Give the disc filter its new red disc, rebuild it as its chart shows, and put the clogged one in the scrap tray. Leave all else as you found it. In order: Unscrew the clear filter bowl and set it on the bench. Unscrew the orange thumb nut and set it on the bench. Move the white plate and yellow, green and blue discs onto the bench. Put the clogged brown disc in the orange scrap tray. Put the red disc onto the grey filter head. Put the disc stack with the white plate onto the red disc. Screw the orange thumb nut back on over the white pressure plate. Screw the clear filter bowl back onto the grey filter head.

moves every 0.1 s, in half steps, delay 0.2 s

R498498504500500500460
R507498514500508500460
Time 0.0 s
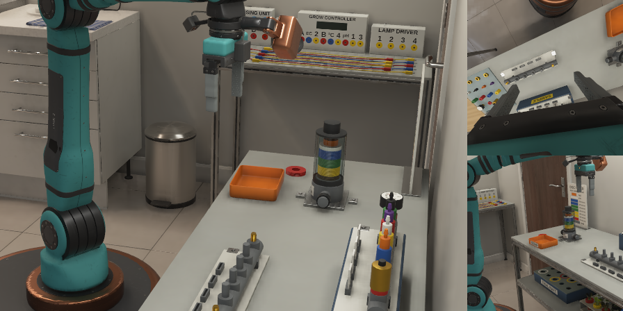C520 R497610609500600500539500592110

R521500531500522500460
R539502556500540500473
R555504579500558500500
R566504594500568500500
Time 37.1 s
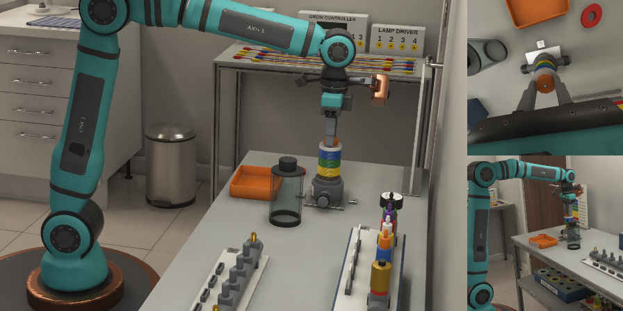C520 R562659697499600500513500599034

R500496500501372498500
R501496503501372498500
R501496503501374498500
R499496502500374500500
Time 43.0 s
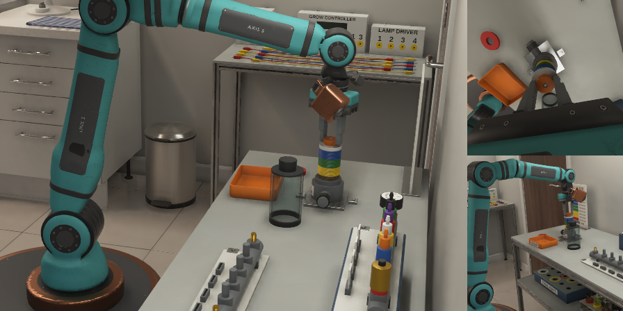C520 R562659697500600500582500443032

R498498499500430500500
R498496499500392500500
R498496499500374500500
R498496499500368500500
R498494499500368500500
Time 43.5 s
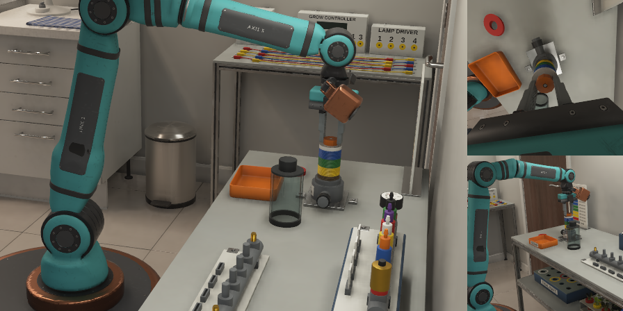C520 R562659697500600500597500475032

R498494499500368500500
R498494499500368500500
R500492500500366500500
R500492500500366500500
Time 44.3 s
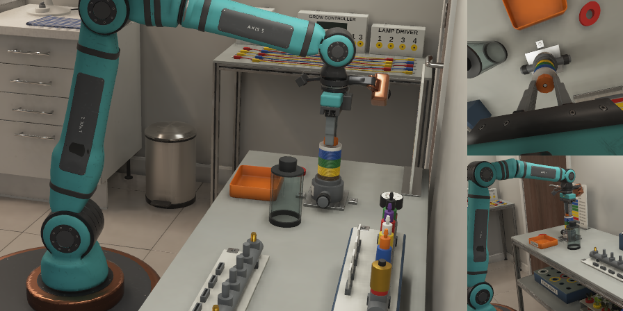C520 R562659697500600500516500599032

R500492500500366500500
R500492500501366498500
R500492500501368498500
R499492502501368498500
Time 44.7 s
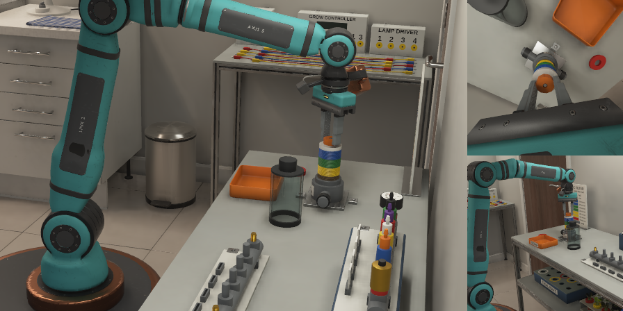C520 R562659697500600500438500579032

R499492502501368498500
R499492502501366498500
R499492502501366498500
R499492502501366498500
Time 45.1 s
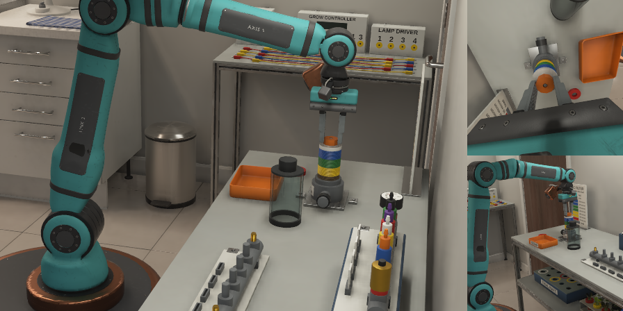C520 R562659697500600500400500507032

R499492502501368498500
R497492501500368500500
R497492501500392500500
R497492501500436500500
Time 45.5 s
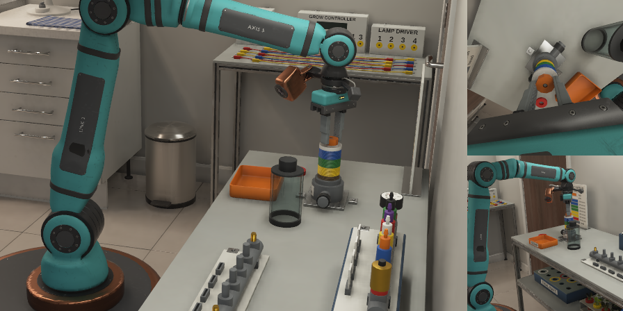C520 R562658697500600500428500431032

hold
hold
hold
R497492501500500500514
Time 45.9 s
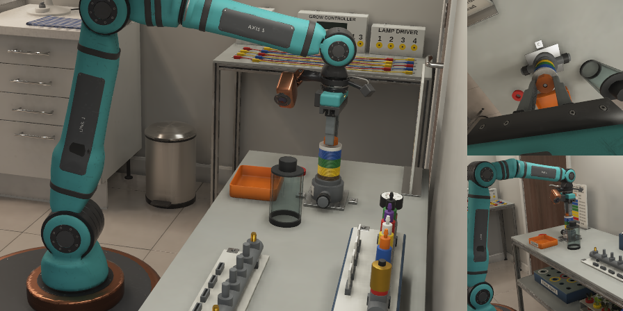C520 R562658697500600500469500405032

hold
hold
hold
R498500499500508500500
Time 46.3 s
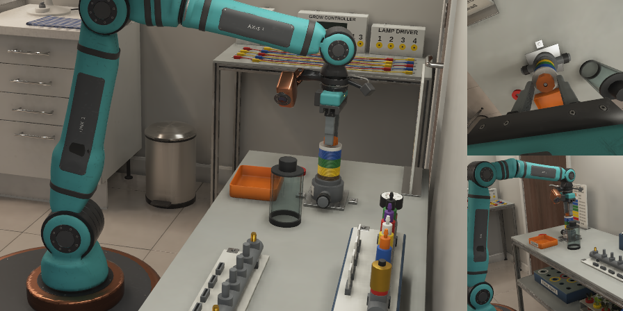C520 R562658697500600500469500405046

R498498499501544498500
R498498499501586498500
R498498499500614500500
R498500499502622501500
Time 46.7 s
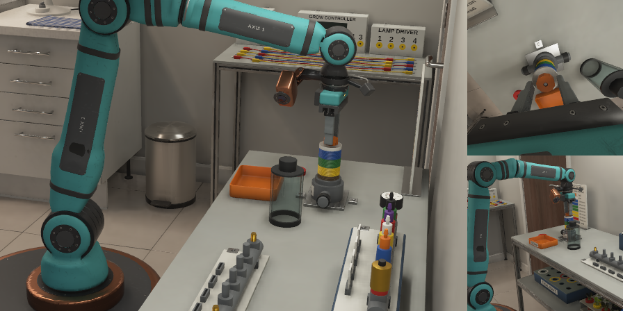C520 R562658697500600500461500408046

R498500499502624501500
R496500498501624498500
R496498498501626498500
R497498501501626498500
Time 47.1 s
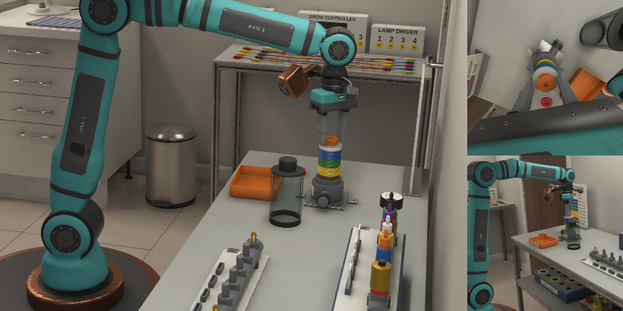C520 R562658697500600500409500458046

R498498499500626500500
R498500499500624500500
R498500499500624500500
R498498499501624498500
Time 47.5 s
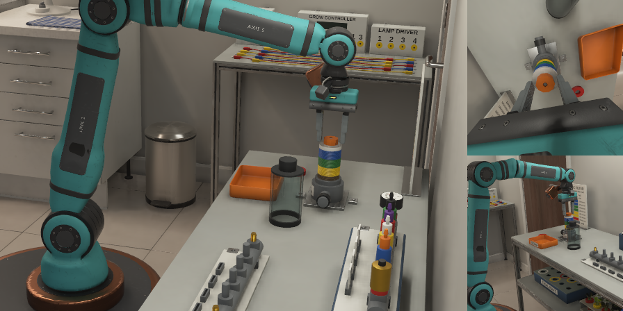C520 R562658697500600500406500535046

R498496499501624498500
R496496498501626498500
R496498500501626498500
R497498501500624500500
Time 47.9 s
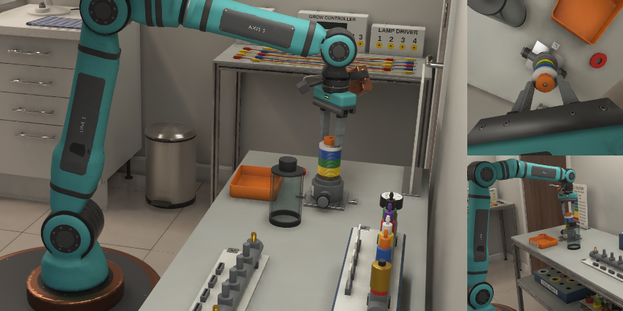C520 R562659697500600500458500591046

R497498501500624500500
R498496499500624500500
R498496499498624499500
R498496499498624499500
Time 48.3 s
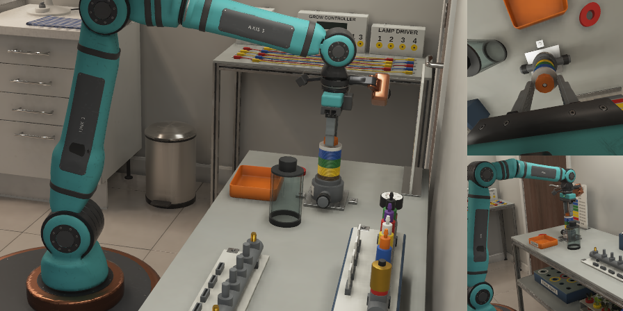C520 R562659697500600500534500594046

R498498499500626500500
R498498499500626500500
R498498499500626500500
R497498501500624500500
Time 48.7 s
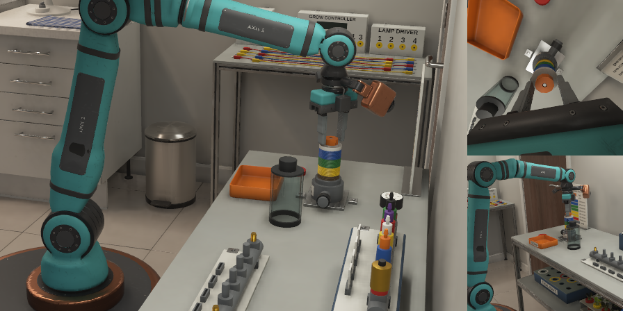C520 R562658697500600500591500542046

R497498501500624500500
R498496499499618502500
R498496499499582502500
hold
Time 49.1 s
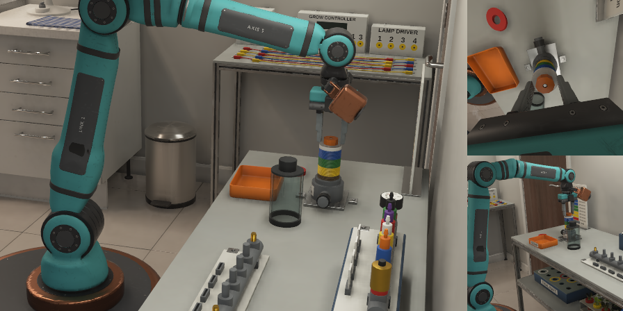C520 R562659697500600500594500466046

R496498498500510500500
hold
R498498499
R498498499500500500460
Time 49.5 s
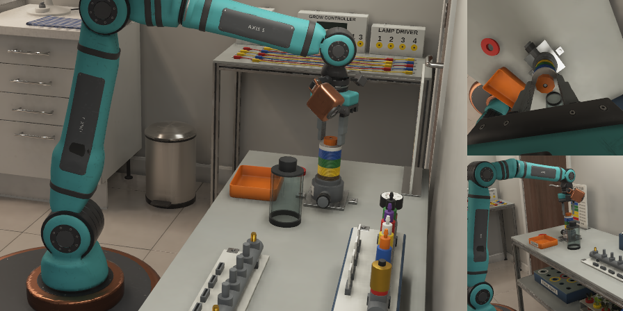C520 R562658697500600500575500434046

R497498501500500500460
R498498499500500500460
R498498499500500500490
R498496499500492500490
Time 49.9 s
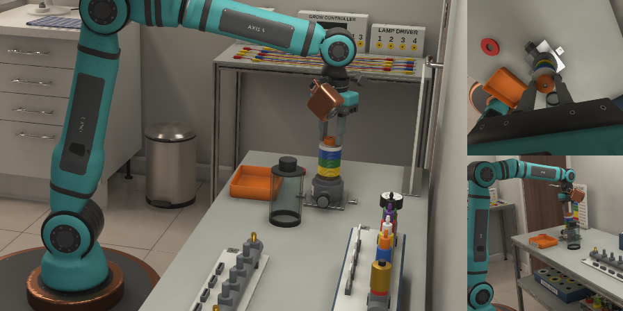C520 R562659697500600500575500434035

R498496499500456500490
R498496499500414500500
R498494499500386500500
R498494499500378500500
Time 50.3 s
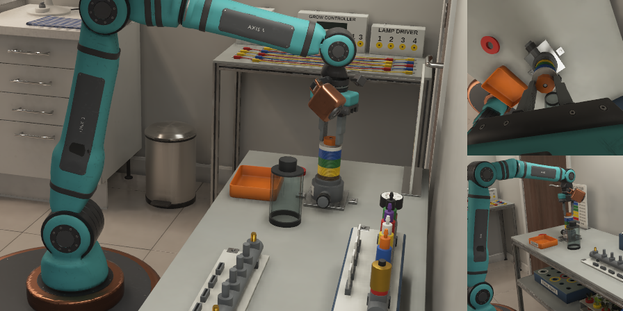C520 R562659697500600500581500441035

R498494499500376500500
R498494499500374500500
R498492499500374500500
R498492499500374500500
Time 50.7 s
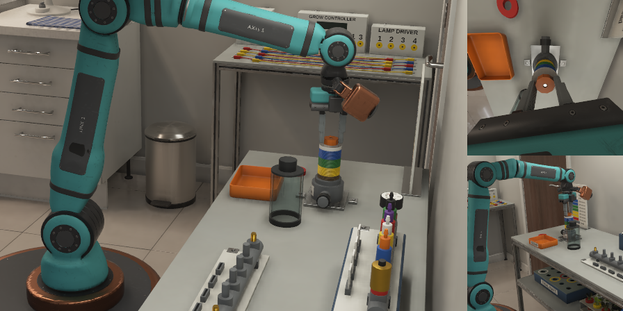C520 R562659697500600500599500510035

R498492499500376500500
R500490500500376500500
R500490500500376500500
R500490500500374500500
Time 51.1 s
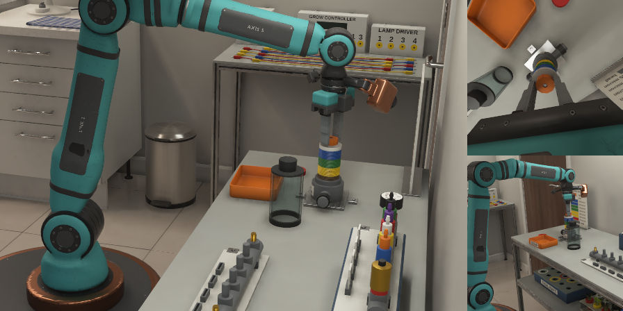C520 R562659697500600500563500578035

R500490500500374500500
R500490500500374500500
R500490500501376498500
R500490500501376498500
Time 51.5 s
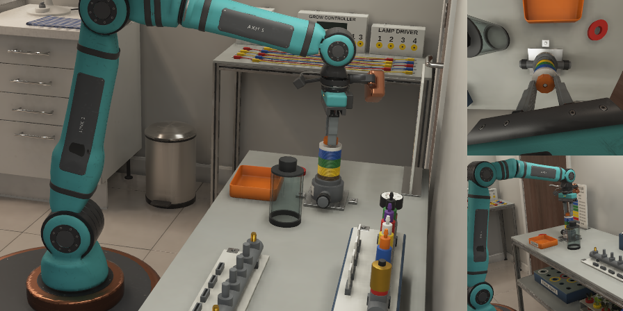C520 R562658697500600500490500599035

R500490500501374498500
R499490502500374500500
R499490502500374500500
R499490502500376500500
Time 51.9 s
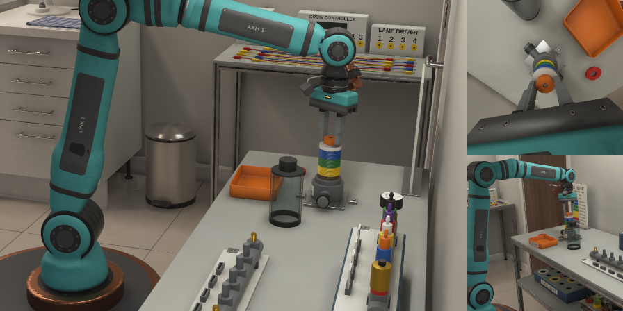C520 R562658697500600500422500563035

R499490502500376500500
R499490502500376500500
R499490502500374500500
R499490502500374500500
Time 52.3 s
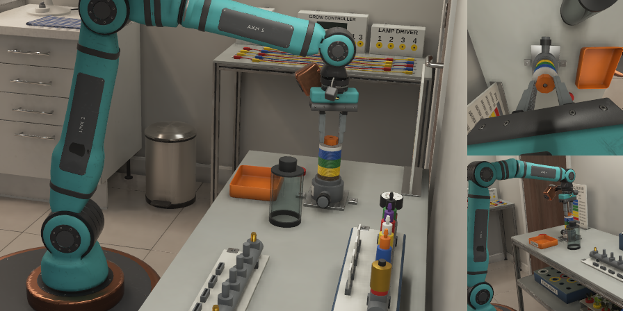C520 R562658697500600500401500490035

R497490501500374500500
R497490501500382500500
R497490501500418500500
hold
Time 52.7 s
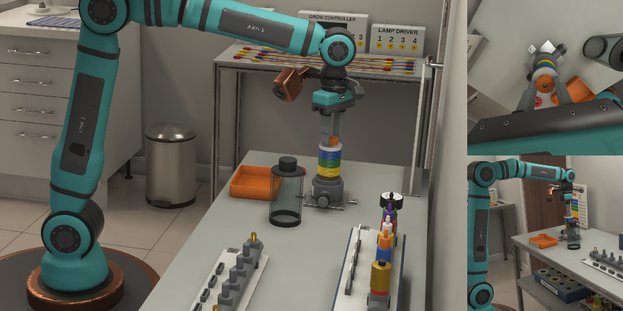C520 R562658697500600500437500422035

hold
hold
hold
R497492501500500500511
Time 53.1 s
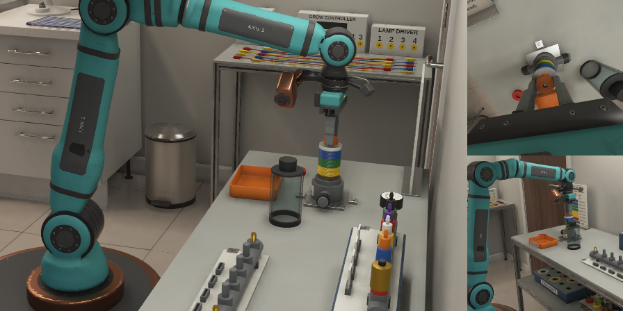C520 R562658697500600500469500405035

hold
hold
hold
R498498499500526500500
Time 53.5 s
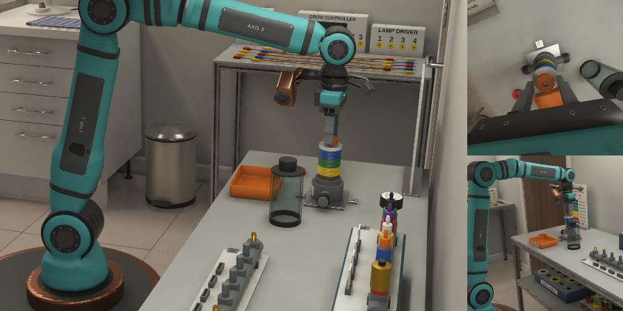C520 R562657697500600500469500405046

R498498499500570500500
R498498499500608500500
R498500499500626500500
R498500499501632498500
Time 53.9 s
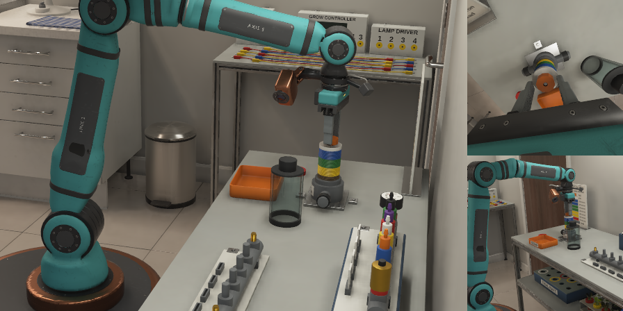C520 R562658697500600500454500411046

R498500499501634498500
R496498498503634499500
R496498498503632499500
R498498499500632500500
